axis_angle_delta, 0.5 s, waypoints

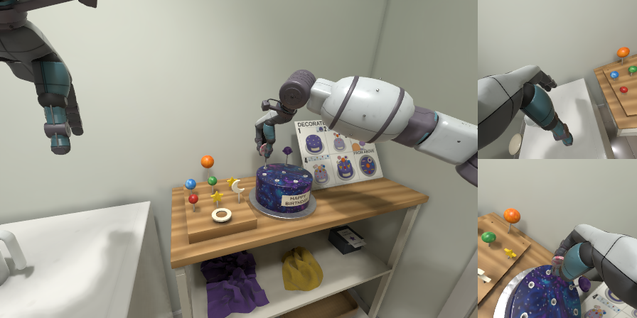R 738 -506 181, 4 -3 -100, 98 -21 5, 5, tips 22 44 153, 30 71 155, 6 69 155. L 694 14 323, 0 0 -100, -100 0 0, 119, tips 21 14 152, 30 -130 154, 6 -130 154. Camera 252 -53 399, 77 -53 -35, -57 -82 0

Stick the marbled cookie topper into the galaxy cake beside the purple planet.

right position: 0.0 0.0 1.4; rotation: 0.14 -0.08 0.99 0.1; gripper: 1.7; thumb: 0.0 -0.8 0.0; index: 0.0 0.8 0.0; middle: 0.0 0.9 0.0
left position: 0.0 0.0 0.0
